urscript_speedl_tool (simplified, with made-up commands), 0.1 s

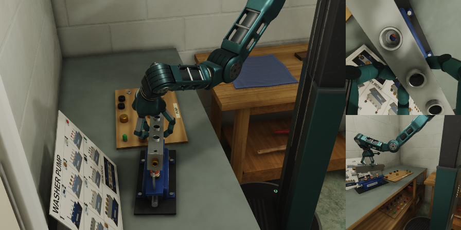R -83 734 945, -2 100 -1, 50 0 -87, 39, tips 0 -19 138, 40 23 147, -16 10 134. Base. Camera 934, -1 57 82, 100 2 0

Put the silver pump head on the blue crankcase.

speedl(in_tool([-0.002, -0.001, 0.004, 0.00, 0.00, 0.00]), a=5)
rq_move(212)
set_thumb([0.000, 0.000, 0.000])
set_index([0.000, 0.000, 0.000])
set_middle([0.000, 0.000, 0.000])
set_base([0.000, 0.000, 0.00])
